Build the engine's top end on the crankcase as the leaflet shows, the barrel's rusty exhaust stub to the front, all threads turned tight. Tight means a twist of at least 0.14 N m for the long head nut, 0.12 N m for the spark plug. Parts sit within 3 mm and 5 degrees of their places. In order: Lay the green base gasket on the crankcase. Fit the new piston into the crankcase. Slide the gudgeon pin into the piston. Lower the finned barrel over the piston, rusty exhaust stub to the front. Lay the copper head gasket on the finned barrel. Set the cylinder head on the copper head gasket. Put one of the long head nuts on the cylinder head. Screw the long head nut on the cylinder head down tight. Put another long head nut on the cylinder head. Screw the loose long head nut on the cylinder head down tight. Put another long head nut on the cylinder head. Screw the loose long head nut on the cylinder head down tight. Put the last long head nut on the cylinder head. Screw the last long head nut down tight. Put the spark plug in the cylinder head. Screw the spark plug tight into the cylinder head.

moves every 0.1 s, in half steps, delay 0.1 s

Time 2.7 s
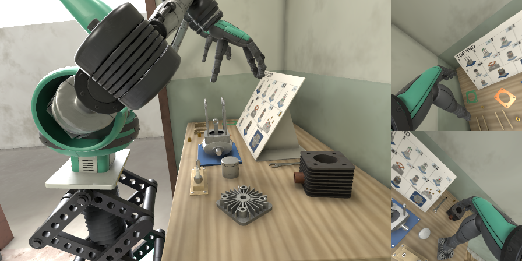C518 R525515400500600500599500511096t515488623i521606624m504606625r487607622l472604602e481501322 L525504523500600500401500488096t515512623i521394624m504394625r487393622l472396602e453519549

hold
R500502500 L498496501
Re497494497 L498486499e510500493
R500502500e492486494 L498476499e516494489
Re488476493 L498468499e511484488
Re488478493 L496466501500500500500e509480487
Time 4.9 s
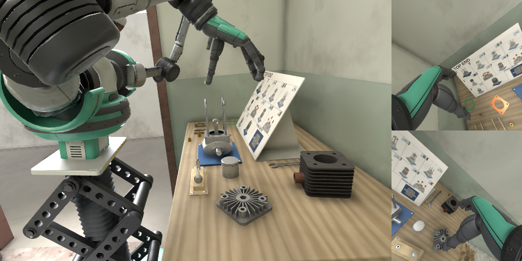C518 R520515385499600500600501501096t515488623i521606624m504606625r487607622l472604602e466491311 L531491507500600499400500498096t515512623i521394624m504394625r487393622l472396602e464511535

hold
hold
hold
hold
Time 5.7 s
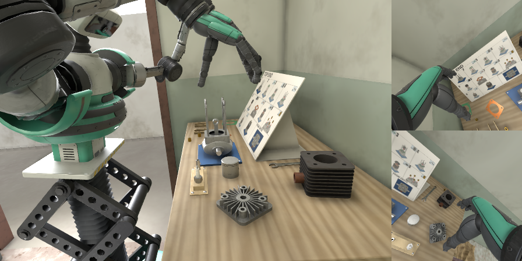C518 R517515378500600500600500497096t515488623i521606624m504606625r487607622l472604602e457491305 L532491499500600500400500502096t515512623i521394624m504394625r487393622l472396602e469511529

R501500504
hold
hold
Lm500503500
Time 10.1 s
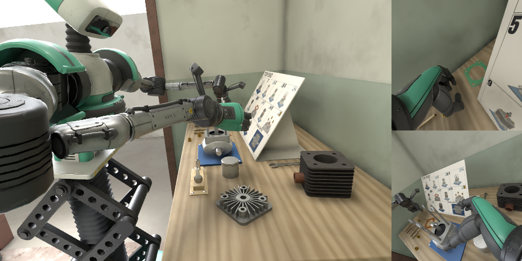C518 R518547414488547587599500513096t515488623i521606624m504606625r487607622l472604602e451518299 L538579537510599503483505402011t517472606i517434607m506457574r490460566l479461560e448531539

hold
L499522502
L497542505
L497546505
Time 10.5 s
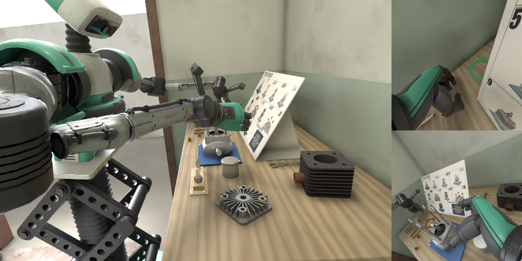C518 R518547414488547587599500513096t515488623i521606624m504606625r487607622l472604602e451518299 L537583537510599503483505402011t517472606i517434607m506457574r490460566l479461560e447532538

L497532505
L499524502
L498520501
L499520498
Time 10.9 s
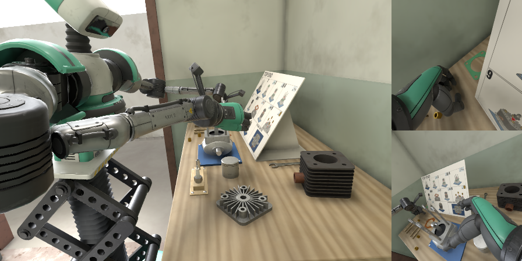C518 R518547414488547587599500513096t515488623i521606624m504606625r487607622l472604602e451518299 L537589538510599503483504402011t517472606i517434607m506457574r490460566l479461560e447534538

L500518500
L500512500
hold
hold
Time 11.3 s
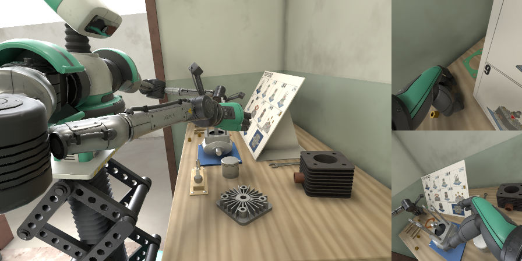C518 R517547413488547587599500513096t515488623i521606624m504606625r487607622l472604602e451518299 L537591538510599503483505402011t517471605i517434607m506457574r490460566l479461560e447535538

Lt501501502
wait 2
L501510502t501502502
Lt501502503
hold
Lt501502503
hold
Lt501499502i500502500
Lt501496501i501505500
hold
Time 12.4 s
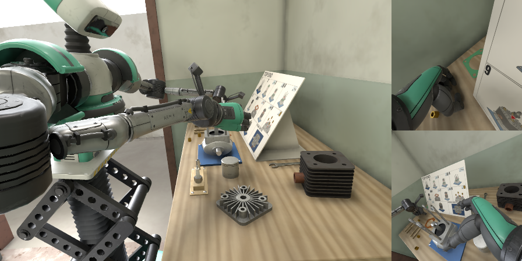C518 R517547413488547587599500513096t515488623i521606624m504606625r487607622l472604602e451518299 L537591538511599502483504402009t517471606i518436608m506457574r490460566l479461560e447535538

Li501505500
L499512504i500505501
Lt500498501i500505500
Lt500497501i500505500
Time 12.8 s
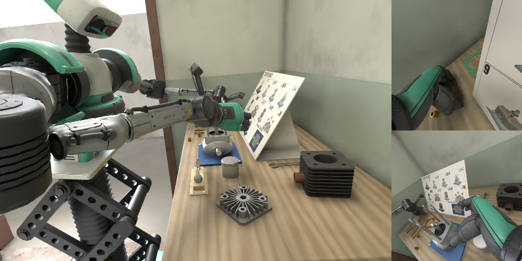C518 R517547413488547587599500513096t515488623i521606624m504606625r487607622l472604602e451518299 L537591538511599503483504402004t517468605i518442608m506457574r490460566l479461560e447535538

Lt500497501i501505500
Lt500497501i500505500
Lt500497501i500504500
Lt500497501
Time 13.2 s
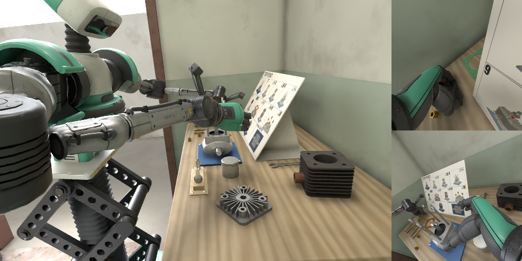C518 R517547413488547587599500513096t515488623i521606624m504606625r487607622l472604602e451518299 L537591538511599503483505402000t517465605i519447607m506457574r490460566l479461560e447535538

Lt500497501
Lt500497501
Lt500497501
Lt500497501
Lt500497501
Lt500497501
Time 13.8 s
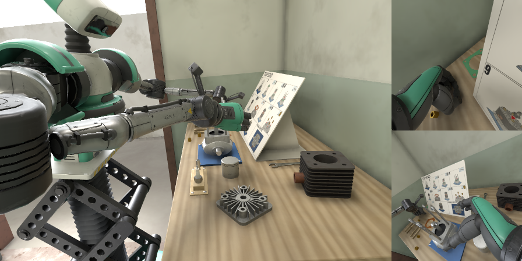C518 R517547413488547587599500513096t515488623i521606624m504606625r487607622l472604602e451518299 L537591538511599503483505402000t517460606i519448608m506457574r490460566l479461560e447535538

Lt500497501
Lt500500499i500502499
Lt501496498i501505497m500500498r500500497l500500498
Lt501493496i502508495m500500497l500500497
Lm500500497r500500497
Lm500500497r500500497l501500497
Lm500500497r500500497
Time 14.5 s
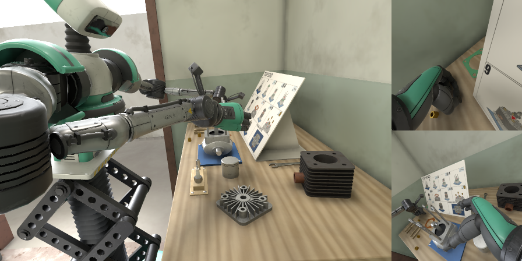C518 R517547413488547587599500513096t515488623i521606624m504606625r487607622l472604602e451518299 L537591538511599503483505402000t518460605i519449606m507457570r490460563l479461556e447535538

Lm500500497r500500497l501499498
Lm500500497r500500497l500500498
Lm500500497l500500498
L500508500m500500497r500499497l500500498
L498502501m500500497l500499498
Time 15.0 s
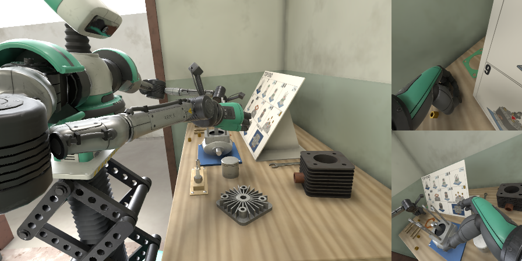C518 R517547413488547587599500513096t515488623i521606624m504606625r487607622l472604602e451518299 L537591538511599503483505402000t518460605i519449606m507457567r490460559l479461553e447535538

L498494501m500499498
L501488502t501495498i501505498m500499498r500499498l500499499
L501480502t500500499i500501500m500499498l500499499
L498476501t500500499i500501500m500499500r499498500l500499500
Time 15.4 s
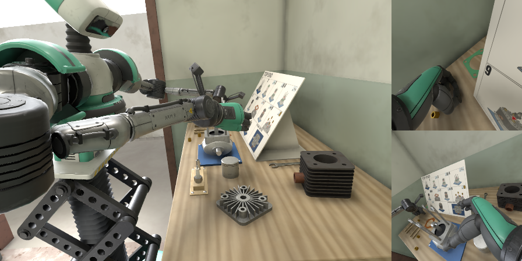C518 R518547414488547587599500513096t515488623i521606624m504606625r487607622l472604602e451518299 L537590538510599503483504402000t518460606i520449607m507456563r490459556l478459551e447534538

L499476498i500500499m500500503r499499502l500500502
L500476500t500499500i500500499m500501504r500500503l501501503
L500476500r500501503
L500482500m500500502
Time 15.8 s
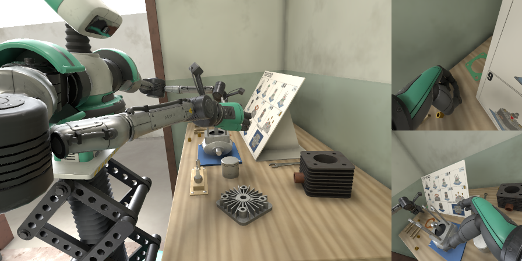C518 R518547414488547587599500513096t515488623i521606624m504606625r487607622l472604602e451518299 L537585538510599503483505402000t517461605i519448607m507456566r490458559l478459553e447533539

Li500502500r500500501l500500501
Lm500500501
Lm500500501
Lt501498499
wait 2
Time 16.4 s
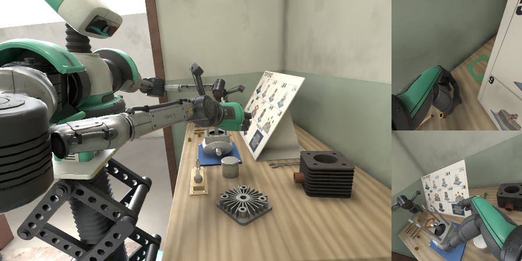C518 R518547414488547587599500513096t515488623i521606624m504606625r487607622l472604602e451518299 L537583538510599503483505402000t518461606i519449608m507456568r490459560l478460555e447533539

L500482500t500499500i500501499m500500501r500500501l501500501
L500468500t500504502i499494500m500500502r500500502l500500502
L500472500t500509501i499488500m499500505r500499503
Lt500511500i498487500m499500505r500499503l500500502
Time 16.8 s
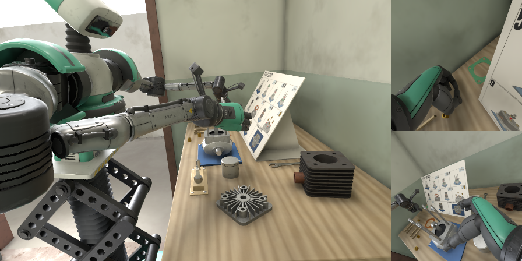C518 R518547414488547587599500513096t515488623i521606624m504606625r487607622l472604602e451518299 L537579538510599503483504402000t518463607i519445607m507456569r490459562l478460556e447532539

Lt500508500m500501504r500500502
Lt500504500m500500502l500500502
Lr500501501
Lr500501501
Lr500501501l501501501
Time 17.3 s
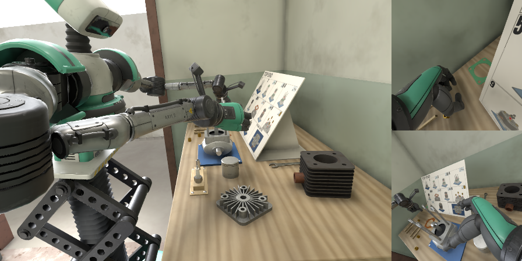C518 R518547414488547587599500513096t515488623i521606624m504606625r487607622l472604602e451518299 L537579538510599503483505402012t518472606i517434608m506456574r490459565l478460559e447531539

Lr500501501
L501500502500502500500r500501501
L506500505500516500500
L512500507500530500500
L515500508500538500500e479476515
L516500510500540500500
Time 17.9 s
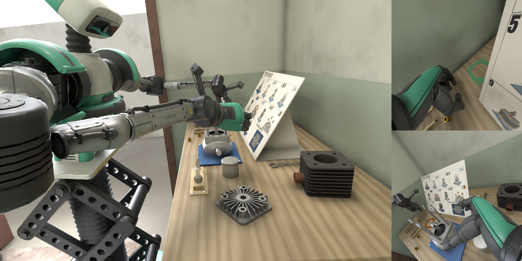C518 R518547414488547587599500513096t515488623i521606624m504606625r487607622l472604602e451518299 L539579539510599502473505404012t518472606i517434608m506456574r490460566l479461559e445530540

L517498509500538500500
L517500507500538500500
L517500509502538499500
L516500510502538499500
